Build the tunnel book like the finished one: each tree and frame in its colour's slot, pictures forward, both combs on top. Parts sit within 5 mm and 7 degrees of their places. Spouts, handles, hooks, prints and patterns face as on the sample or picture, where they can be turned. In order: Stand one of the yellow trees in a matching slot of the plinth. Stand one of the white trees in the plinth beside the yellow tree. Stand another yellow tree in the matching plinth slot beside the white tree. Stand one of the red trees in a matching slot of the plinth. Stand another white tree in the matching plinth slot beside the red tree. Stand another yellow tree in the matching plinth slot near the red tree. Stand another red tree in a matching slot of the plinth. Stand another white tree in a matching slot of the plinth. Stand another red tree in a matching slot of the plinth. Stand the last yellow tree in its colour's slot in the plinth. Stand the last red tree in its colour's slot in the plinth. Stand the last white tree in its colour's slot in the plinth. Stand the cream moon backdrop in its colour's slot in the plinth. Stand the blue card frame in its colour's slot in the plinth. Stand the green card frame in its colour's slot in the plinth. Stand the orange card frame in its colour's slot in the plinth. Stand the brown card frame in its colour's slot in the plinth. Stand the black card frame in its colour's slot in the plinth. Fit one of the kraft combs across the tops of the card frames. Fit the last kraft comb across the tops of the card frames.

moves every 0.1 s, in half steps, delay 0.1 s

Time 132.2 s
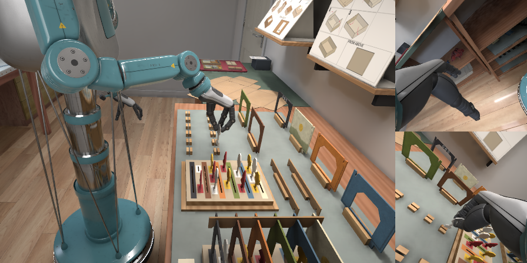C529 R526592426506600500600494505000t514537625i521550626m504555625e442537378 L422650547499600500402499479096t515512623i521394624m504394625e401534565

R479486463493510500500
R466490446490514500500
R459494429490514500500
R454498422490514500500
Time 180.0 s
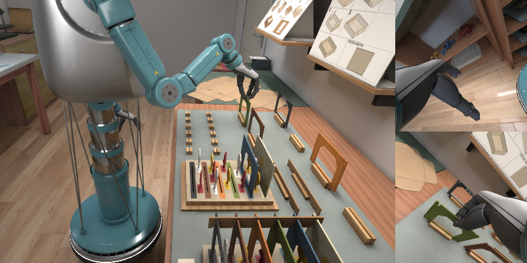C529 R556588486506600500600494506000t515538625i521553626m504553626e481571437 L413684576499600500408499460096t515512623i521394624m504394625e371568581

hold
R500494500
R500486500
R500474500
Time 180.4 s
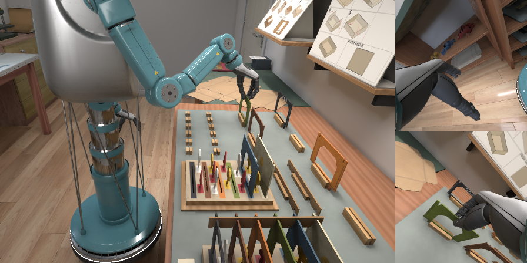C529 R556587485506600500600494505000t515539625i521554625m504554626e481571437 L413684576499600500408499460096t515512623i521394624m504394625e371568581

R500468500
R500470500
R500480500
R500490500
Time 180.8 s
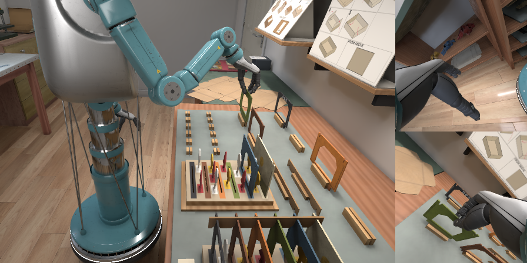C529 R556582485506600500600494506000t515539625i521554625m504555626e483570438 L413684576499600500408499460096t515512623i521394624m504394625e371568581

hold
hold
hold
R500488500
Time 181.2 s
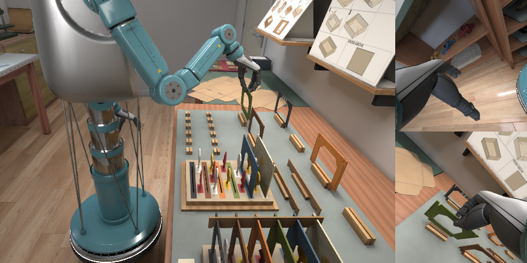C529 R556580485506600500600494505000t515539625i521554625m504555626e484569439 L413684576499600500408499460096t515512623i521394624m504394625e371568581

R500472500
R500446500
R500422497
R497408485
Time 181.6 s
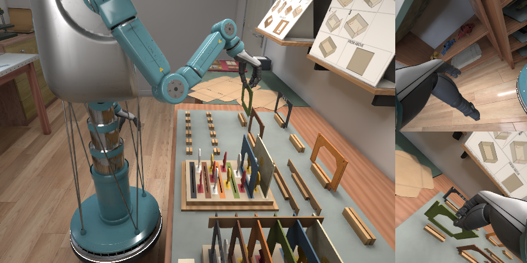C529 R556574485506600500600494505000t515539625i521554625m504555626e487568440 L413684576499600500408499460096t515512623i521394624m504394625e371568581

R493410466
R486434436498500501500
R479462412497500502500
R475486400
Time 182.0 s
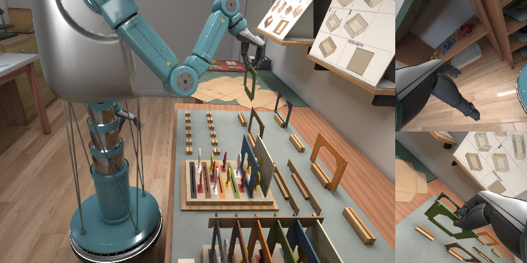C529 R555557478506600500600494506000t515539625i521554625m504555626e494562440 L413684576499600500408499460096t515512623i521394624m504394625e371568581

R476496397497502502500e481506425
R474500395495502503500e478500415
R476500394495500503500e472498417
R476500394497500502500e465498424
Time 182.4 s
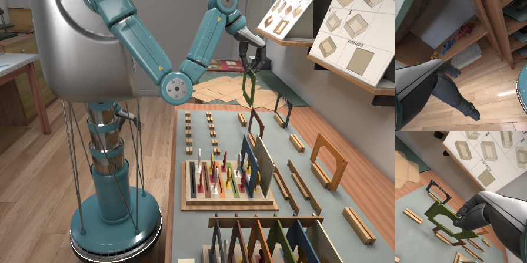C529 R549555456505600498600495505000t515539625i521554625m504555626e490563424 L413684576499600500408499460096t515512623i521394624m504394625e371568581

R476500397497502502500e461490410
R476500397497502502500e452474392
R474500395497500502500e441464387
R474500395497500502500e433458396
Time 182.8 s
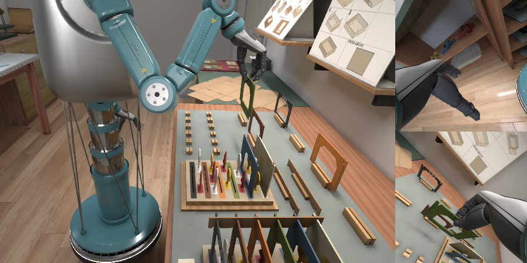C529 R544555434503600495600497505000t515539625i521554625m504555626e481561404 L413684576499600500408499460096t515512623i521394624m504394625e371568581

R476500397497502502500e426458410
R476500397495502503500e427462429
R476500397e435482458
R477508399497500502500
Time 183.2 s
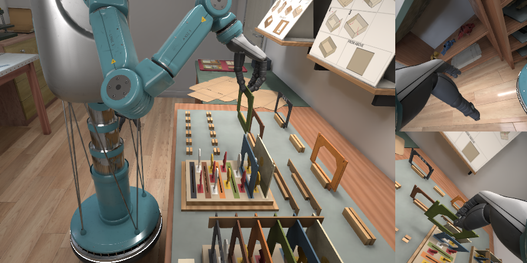C529 R539555411501600493600499504000t515539625i521554625m504555626e466553385 L413684576499600500408499460096t515512623i521394624m504394625e371568581

R478522403497500502500
R481552422
R487578448497502502500
R493590473
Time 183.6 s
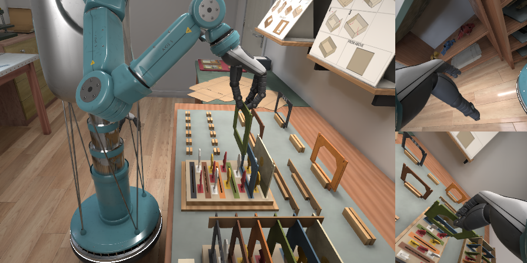C529 R534560391500600492600500505000t515539625i521554625m504555626e454555384 L413684576499600500408499460096t515512623i521394624m504394625e371568581

R497586492500500500500
R500566500
R501540502499500498500
R500520500
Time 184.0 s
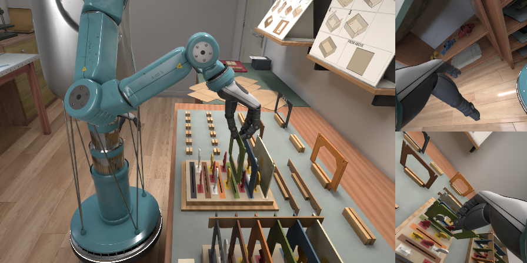C529 R533577388500600491600501504000t515539625i521554625m504555626e446561389 L413684576499600500408499460096t515512623i521394624m504394625e371568581

hold
hold
hold
hold
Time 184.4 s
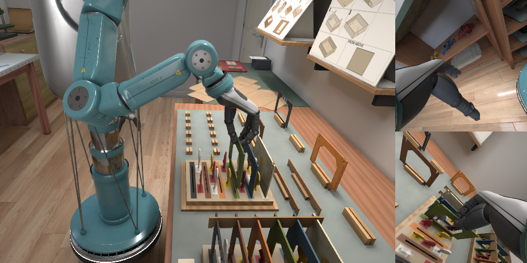C529 R533580388500600491600500504000t515539625i521554625m504555626e445562390 L413684576499600500408499460096t515512623i521394624m504394625e371568581

hold
R500498503
hold
hold
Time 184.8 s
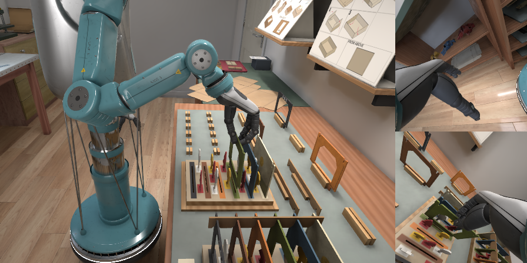C529 R533580388500600491600500504000t515539625i521554625m504555626e445562390 L413684576499600500408499460096t515512623i521394624m504394625e371568581

hold
R502502499
R502504499
R500506500
R500508500
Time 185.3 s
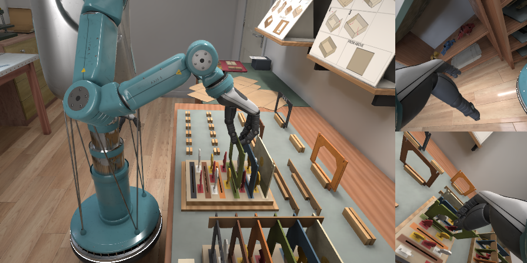C529 R533580388500600491600500504000t515539625i521554625m504555626e445562390 L413684576499600500408499460096t515512623i521394624m504394625e371568581

R500508500
R500506500
R500506500
R498508501
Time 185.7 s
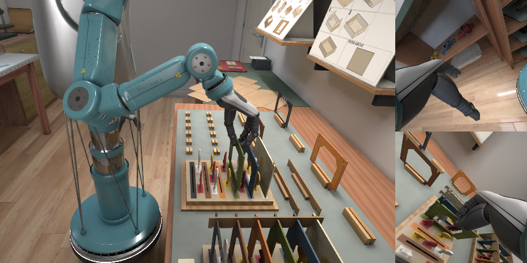C529 R533582388500600491600500504000t515539625i521554625m504555626e444562390 L413684576499600500408499460096t515512623i521394624m504394625e371568581

R500506503
R500504503
R501502504
R500502503
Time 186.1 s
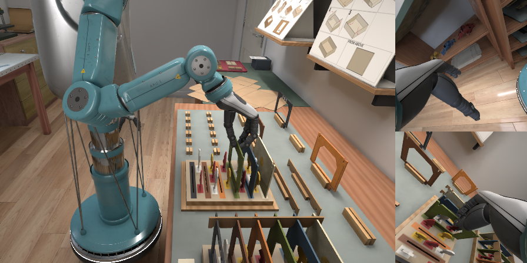C529 R533583388500600491600500504000t515539625i521554625m504555626e444563391 L413684576499600500408499460096t515512623i521394624m504394625e371568581

R499504498503500500500
R500506493507500500500
hold
R500502497503500500500
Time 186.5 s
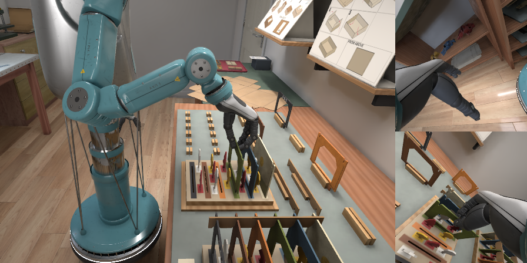C529 R533584388500600494600500504000t515539625i521554625m504555626e443563391 L413684576499600500408499460096t515512623i521394624m504394625e371568581

hold
hold
R502504499
R500510497501500502500
